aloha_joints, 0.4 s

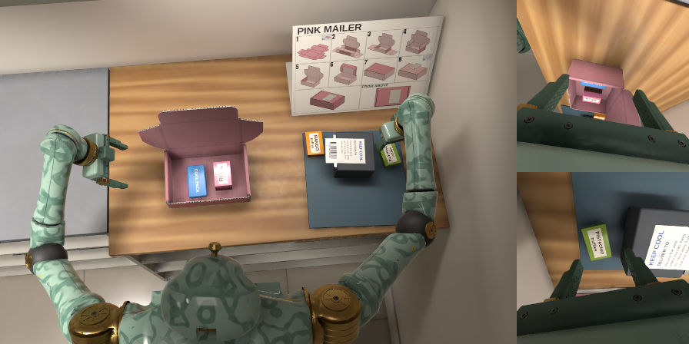R joints 61 51 -32 64 106 -131 35, 527 -507 964, 0 1 -100, -20 98 1, 66. L joints 50 37 -20 95 131 -140 -1, 498 249 1010, 1 -46 -89, 100 1 1, 100. Torso joints 342. Base. Camera 31 -75 2306, 31 -3 -95, -8 -100 1
[0.865, 0.646, -0.341, 1.663, 2.290, -2.450, -0.016, 0.91, 1.060, 0.889, -0.560, 1.124, 1.846, -2.290, 0.606, 0.60, 0.342, 0.000, 0.000, 0.000]

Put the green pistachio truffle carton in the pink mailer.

[0.866, 0.646, -0.342, 1.663, 2.291, -2.450, -0.016, 0.91, 1.078, 0.881, -0.554, 1.071, 1.808, -2.278, 0.552, 0.60, 0.342, 0.000, 0.000, 0.000]
